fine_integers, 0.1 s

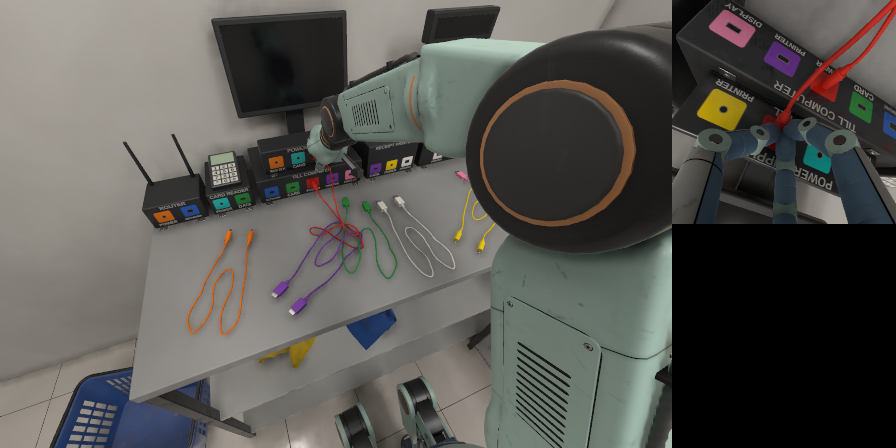R 658 12 116, 70 0 -71, 0 100 0, 1, tips 0 -13 144, 11 2 146, 2 1 141. Base. Head -21 47. Camera 87 182 491, 64 -24 -73, -35 -94 0
65786,1163,11648,40,23645,-9,83,0,-1267,14369,1066,152,14588,161,82,14094,0,0,0,-3603,8199

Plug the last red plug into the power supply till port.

66469,1554,11351,-37,23610,23,3483,0,1336,12649,-2751,-1627,10939,2731,-1558,11262,-16,-3,0,-3596,8199
